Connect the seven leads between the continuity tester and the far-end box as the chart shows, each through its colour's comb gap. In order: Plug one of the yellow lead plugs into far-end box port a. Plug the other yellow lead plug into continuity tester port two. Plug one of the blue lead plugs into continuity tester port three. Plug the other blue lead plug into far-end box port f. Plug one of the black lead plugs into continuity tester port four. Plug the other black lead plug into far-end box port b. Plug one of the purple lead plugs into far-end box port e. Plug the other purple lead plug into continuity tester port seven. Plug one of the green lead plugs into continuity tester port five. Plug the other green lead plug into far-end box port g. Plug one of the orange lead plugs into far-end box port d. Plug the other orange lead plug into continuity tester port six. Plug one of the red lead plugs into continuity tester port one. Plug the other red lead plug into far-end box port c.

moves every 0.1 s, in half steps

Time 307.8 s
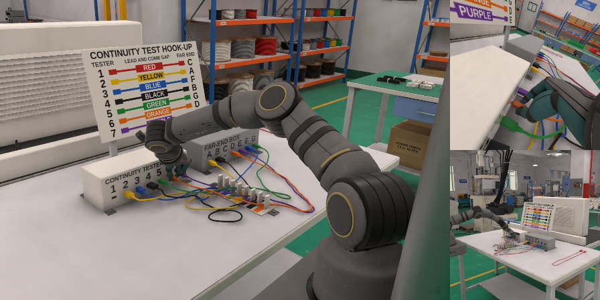C522 R470619503470591528572502569000t512532604i513550605m505537553e531549436

R481502512
R483500511
R483502511t508523489
R484502509t506524488
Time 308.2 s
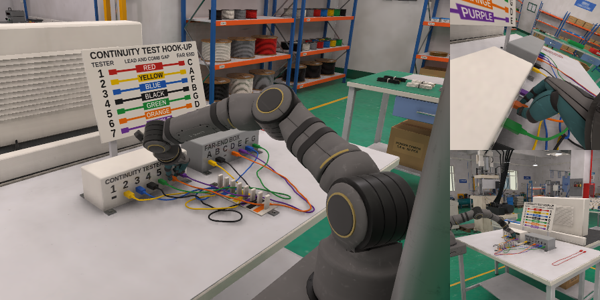C522 R469619504470591529573502569000t509533603i513551605m505537553e530550436

hold
hold
hold
R496502501t507521491i505476489
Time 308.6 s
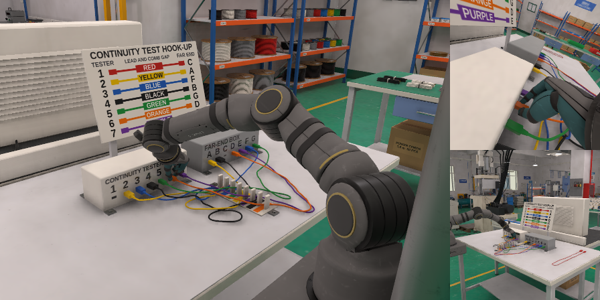C522 R468619504470591529573502569000t507533603i513551605m505537553e529551436

R503502497500496500500t503509497i502489497
R512502495500494500500t500499500i500501500
R519502491500492500500t500499500
R519498491t500498500i500501500
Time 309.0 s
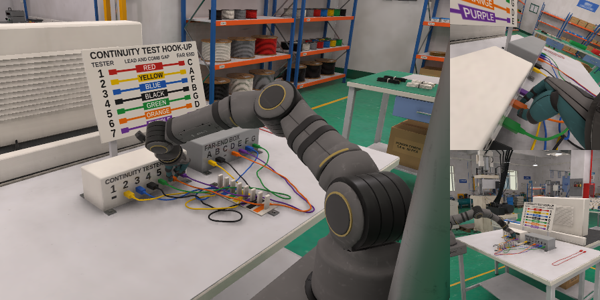C522 R469619503469591528570502571002t508531603i513553606m505537553e532549436

R515490492t500498500i500501500
R510480493t500498500i500503500
R510470493t500499499i500501499
R518458484
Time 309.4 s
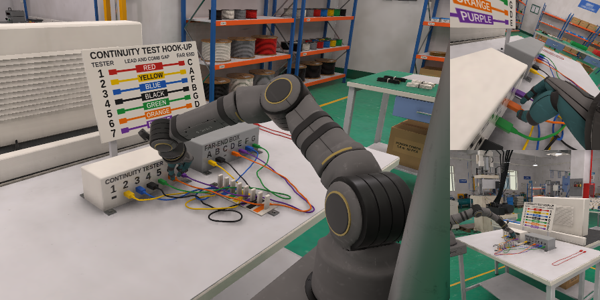C522 R472616502469591528570502572005t508529603i513554605m505537553e534545436

R527446473t502497501m500499504e539452492
R534438460501498501500t503497501
R537436455503496500500t504497501m500499507
R532446458504494499500t503498501
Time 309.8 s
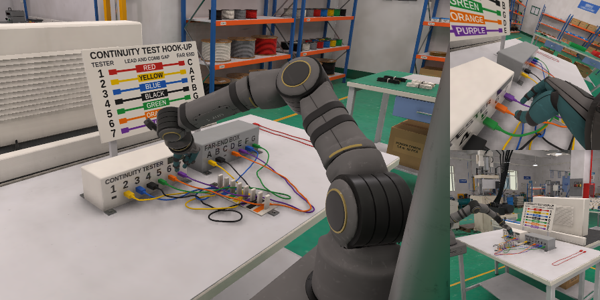C522 R476607496468590529569501572007t511525604i513554605m505536558e541537434

R523458466504494499500
R512476478m500500502
R506488489t501500500m500500502
hold
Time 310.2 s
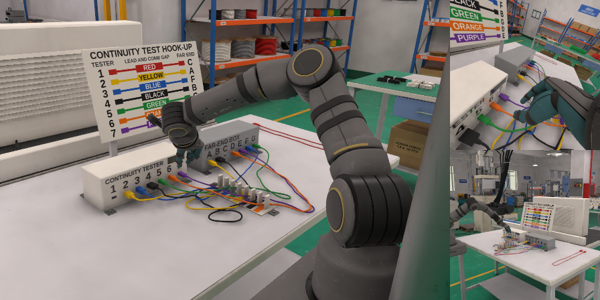C522 R479603492468590530567500574008t512525604i513554605m505536561e544531431

Rm500501501
Rm500501501
hold
B500499500
B500494500
B501486500
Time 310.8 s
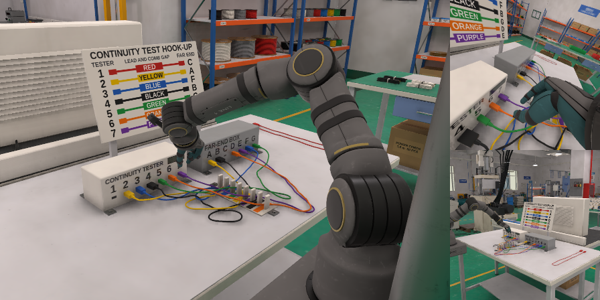C522 R479603493468590530567500574008t513525604i513554605m505537562e545531431

B502478500
B502470500
B502463500
B503456501
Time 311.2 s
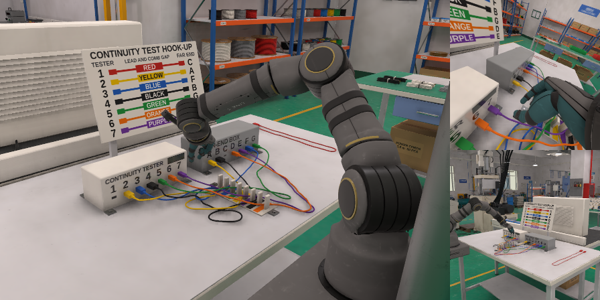C522 R487603503468590530567500574008t513525604i513554605m505537562e552531440

B504450501
B504444501
B504438500
B504433500
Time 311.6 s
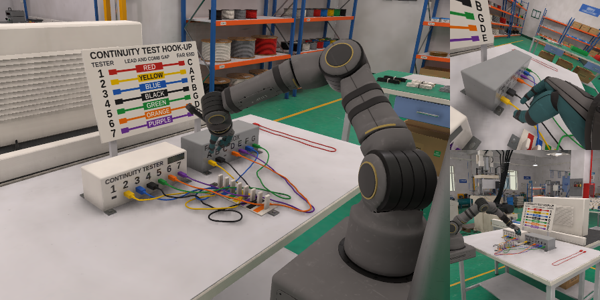C522 R501603521468590529567500574008t513525604i513554605m505537562e565531457

B505429500
B505426501
B505424501
B505422501
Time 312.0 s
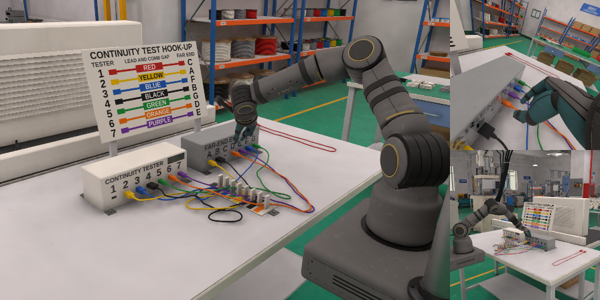C522 R519603544468590529567500574008t513525604i513554605m505537562e583531480

B505421500
B505421500
B505421501
B505423501
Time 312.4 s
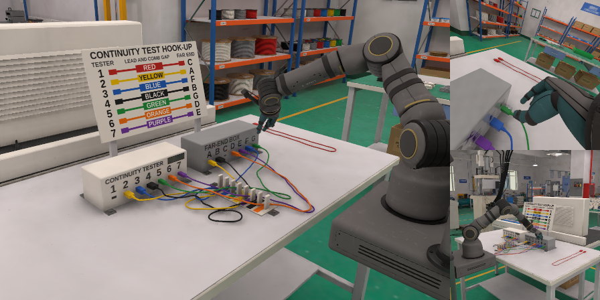C522 R538603568468590529567500574008t513525604i513554605m505537562e602531504

B505425501
B505429500
B505432500
B504437500
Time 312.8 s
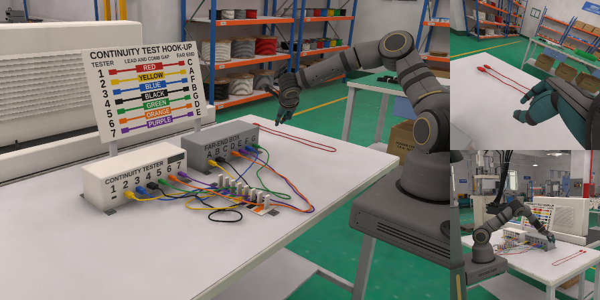C522 R554603588468590529567500574008t513525604i513554605m505537562e620531527

B504441501
B503447501
B503454500
B503461500
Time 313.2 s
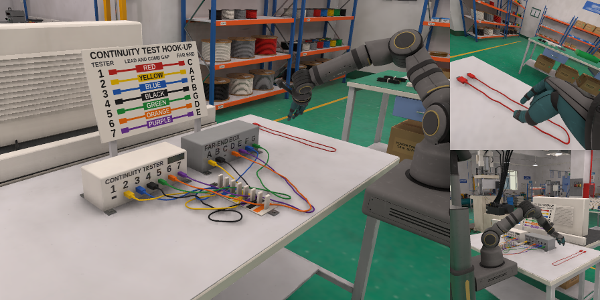C522 R569603606467590529567500574008t513525604i513554605m505537562e633531544

B503468500
B502475500
B501483500
B500491500
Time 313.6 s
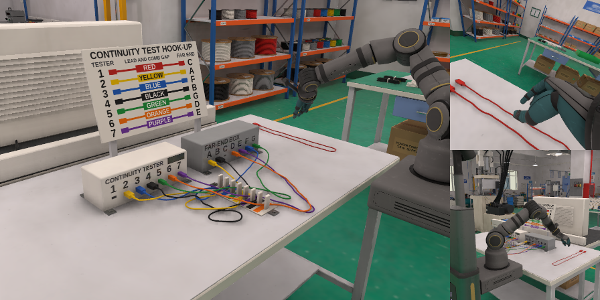C522 R574603614467590529567500574008t513525604i513554605m505537562e640531552

hold
hold
hold
hold
R500502503i500501500
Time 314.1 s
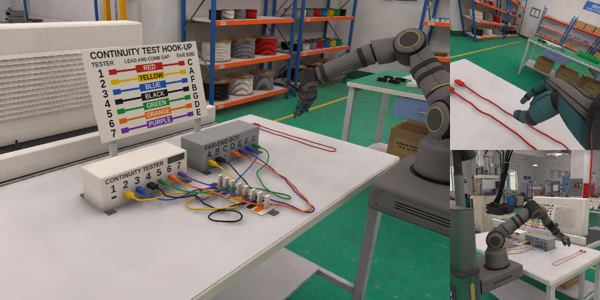C522 R574603614468590529567500574008t513525604i513554605m505537562e640531553

R495510513t500502500i500499500
R488522525t501509498i501492498m500500499
R477540546t500501500i499500500m500499500
R466556564t501509497i501492498m500500499
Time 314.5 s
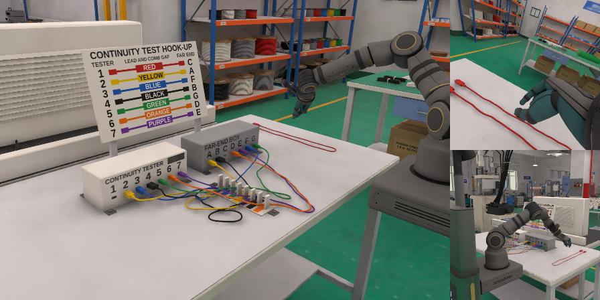C522 R572606616468590529567500574002t513529604i513550604m505536562e638534554

R461568576500502500500t499496501i499503501m500500501
R460574580t500502500i500498500m500501500
R467576565t499494502i499504502m500500501
R475574547t500496501
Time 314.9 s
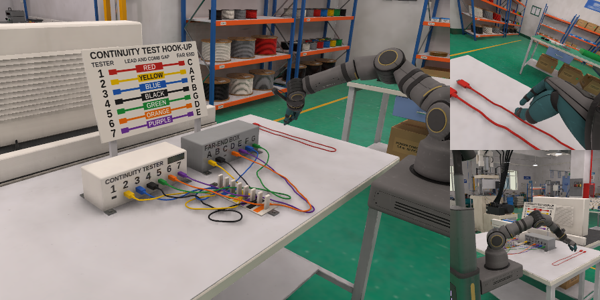C522 R567616628468590529568500574002t513529604i513551605m505537562e630547558

R485562525
R492550512i500501500
R497530503
hold
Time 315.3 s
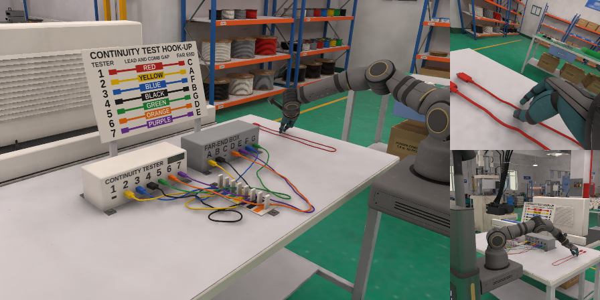C522 R565625631468590529567500574007t513526605i513553606m505536563e626555559

hold
R500504500
hold
Rt499499500
Rt499505500i500494500
hold
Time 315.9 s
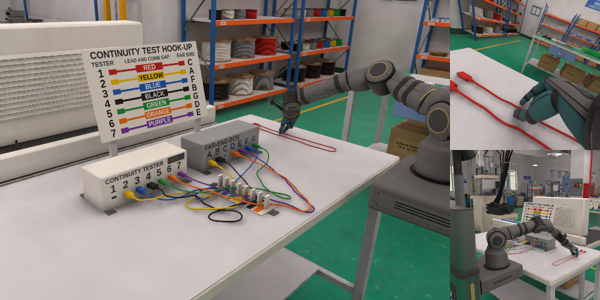C522 R565625631468590530567500574004t513527605i513551606m505536563e626555559

Ri501493500
Rt500505500i501493499
Rt499505500i501494499
Rt499505500i501494499
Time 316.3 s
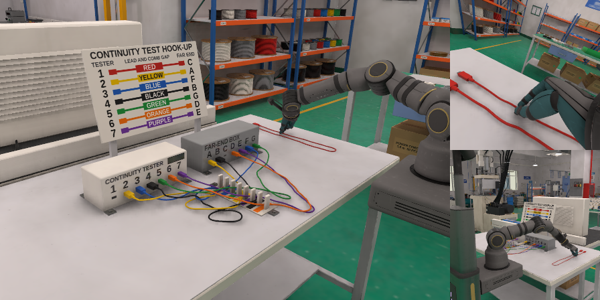C522 R564625631468590529567500574000t514532605i514543605m505536563e626555559

Rt499506499
Rt499507499i501496499
Rt499508499i501496499
Rt499507499
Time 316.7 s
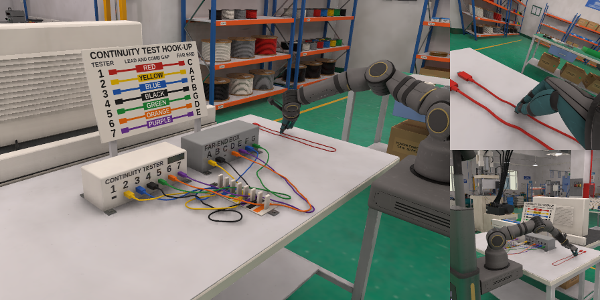C522 R564625631468590529567500574000t514534606i515542605m505536563e626555559

Rt499509497i500494498m500500499
Rt500516494i502486494m500500497
Rt501521491i503481491
Rt501521492m500500497
R504504499m500500497
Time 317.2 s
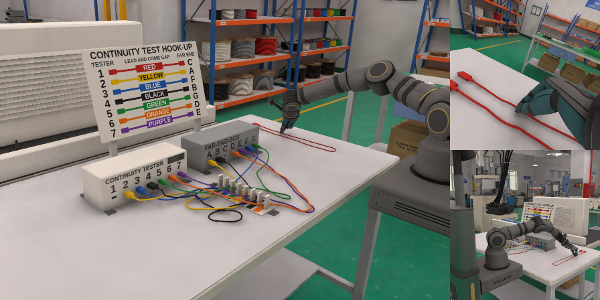C522 R564625631468590529567500574000t514535606i515542605m505537559e626555559

R516504491
R531504477m500500497
R551504461
R567504449m500500497
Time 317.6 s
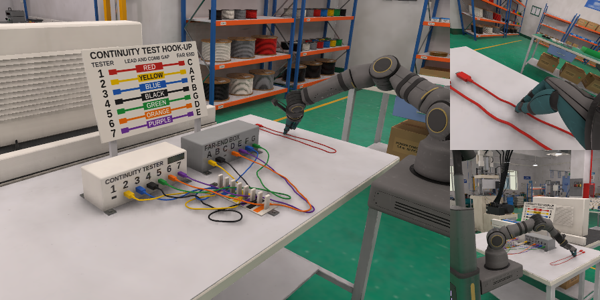C522 R569625628467590530567500574000t514535606i515542605m505537556e629551560

R576504441e562438500
R581504437m500500498
R581504434m500501498
R581504434
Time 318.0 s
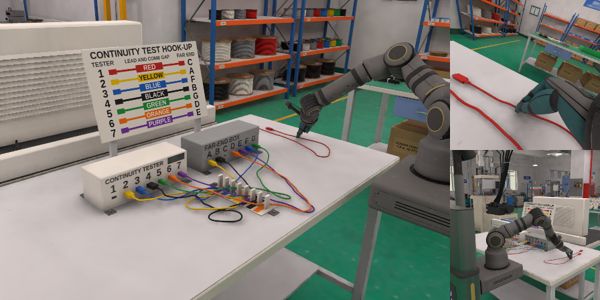C522 R580625618467590530567500574000t514535606i515542605m505537553e638541559

R581504434
R582504436
R582504436e546454477
R582504436
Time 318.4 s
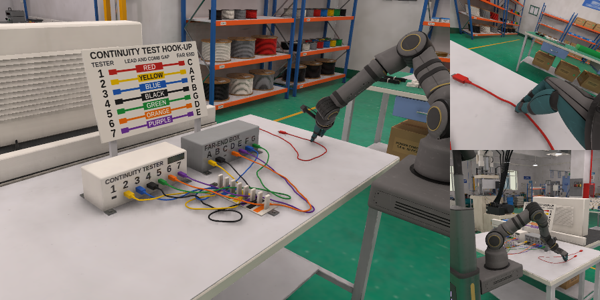C522 R591625610467590530567500574000t514535606i515542605m505538553e646533555

R582504436
R579504436
R579504436
R576504438
